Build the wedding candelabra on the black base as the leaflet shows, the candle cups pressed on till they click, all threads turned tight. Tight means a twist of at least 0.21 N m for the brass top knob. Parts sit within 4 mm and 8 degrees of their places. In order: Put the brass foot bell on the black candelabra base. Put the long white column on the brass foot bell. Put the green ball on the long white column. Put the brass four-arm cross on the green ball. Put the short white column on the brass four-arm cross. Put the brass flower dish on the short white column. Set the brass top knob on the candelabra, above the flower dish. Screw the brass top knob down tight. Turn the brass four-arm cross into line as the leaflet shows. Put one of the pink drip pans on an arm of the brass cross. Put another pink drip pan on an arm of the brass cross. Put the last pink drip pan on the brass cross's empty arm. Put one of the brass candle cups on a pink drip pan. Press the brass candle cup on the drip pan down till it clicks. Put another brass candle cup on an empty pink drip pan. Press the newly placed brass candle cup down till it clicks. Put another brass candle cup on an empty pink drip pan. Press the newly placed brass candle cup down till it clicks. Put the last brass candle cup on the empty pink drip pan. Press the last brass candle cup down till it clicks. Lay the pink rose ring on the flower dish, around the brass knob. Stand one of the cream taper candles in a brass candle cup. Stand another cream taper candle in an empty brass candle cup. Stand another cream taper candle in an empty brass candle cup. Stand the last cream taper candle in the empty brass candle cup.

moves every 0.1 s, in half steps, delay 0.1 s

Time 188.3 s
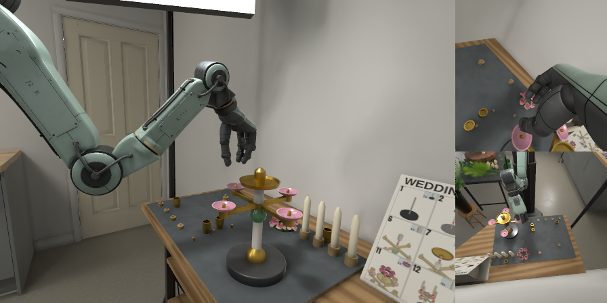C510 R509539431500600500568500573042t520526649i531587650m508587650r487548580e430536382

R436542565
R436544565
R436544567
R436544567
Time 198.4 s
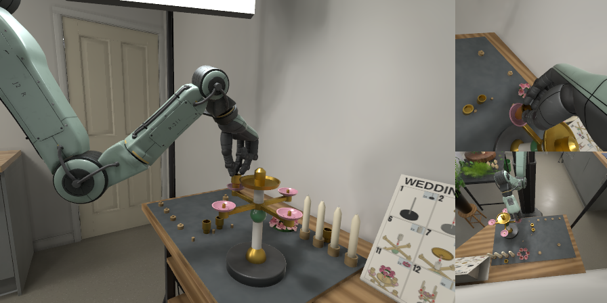C510 R512543417501600501567499574010t519541649i530569649m508570649r486548580e428538376

R502542498m501502502
R502544498t500501500i501504503
Ri501506503
R499544496t500502500i501507503m501504503
Ri501508503
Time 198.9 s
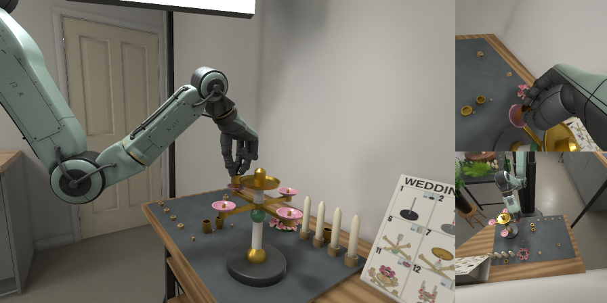C510 R512543417503600502567497574010t519540649i530567649m508569649r486548580e428538376

R499542496t500502499i501510503m500506503
R499530496t500498499i501515503m500510503
R499516496t500493499i501520502m500515502
R500506498t500490500i501522502m500517502
R502496500i501519501m500516501
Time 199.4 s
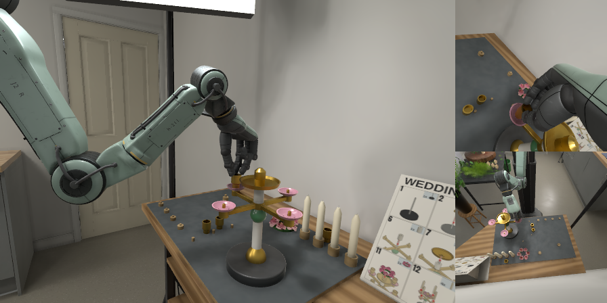C510 R511542416502600501567498574016t519538648i530573650m508574649r486548580e428538376

Ri500499499m500514502
R500498500i500492499m500499500
R498506500i499492499m500493499
R500512500i499496499m500492499
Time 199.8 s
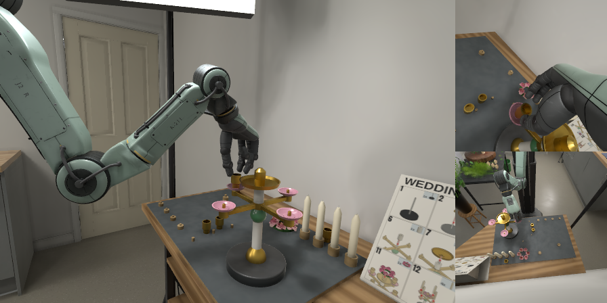C510 R511542416500600500567500574038t519531648i531586650m508589651r486548580e429538376

R502518502t500501500i500498500
R502518502
R500512502t500504500i500495500m500496500
Rt500507500i500494500m500495500
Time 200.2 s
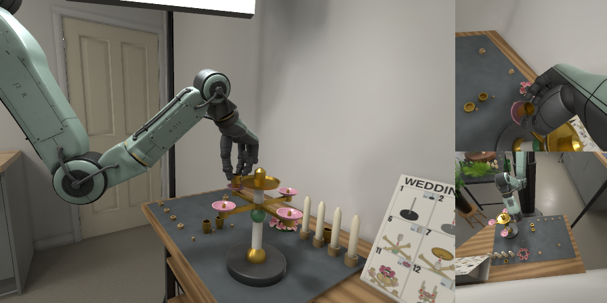C510 R512545416500600500567500574032t519531649i531581650m508582650r486548580e427539376

R500502500t500506500i500494500m500495500
Rt500499500i500495500m500495500
Rt500502499i500499499m500499499
R500500500t500506499i499498499m500498499r500500498
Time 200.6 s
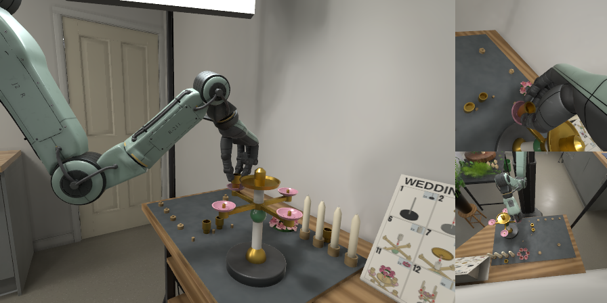C510 R512546416500600500567500574024t519534649i531576650m508577650r486548580e427539376

R498496498t501511497i499497498m500497498r500500496
R498490498t501511497i499496499m500496498
Ri499495499m500495498r500500496
Rt500509498i499494499m500494498r500500497
